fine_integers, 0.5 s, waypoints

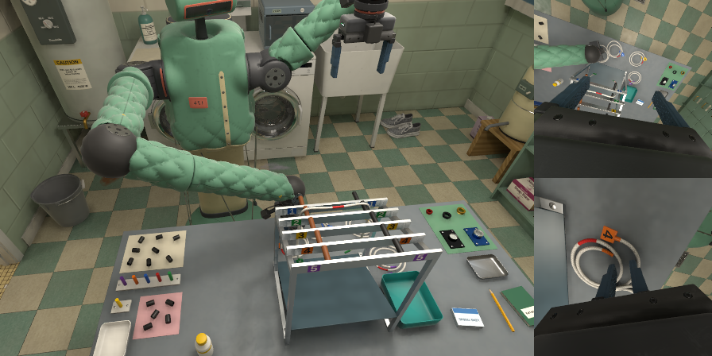R 557 206 783, 0 0 -100, -92 -39 0, 23. L 530 363 1341, 0 0 -100, 0 100 0, 110. Camera 1219 0 1663, -73 15 -67, 20 98 0
55711,20576,78327,-26185,17303,-18,2350,52997,36316,134081,5,-31407,13,11000

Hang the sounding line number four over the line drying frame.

56475,20826,77278,-26185,17275,-19,2350,53012,36291,134097,4,-31417,0,11000
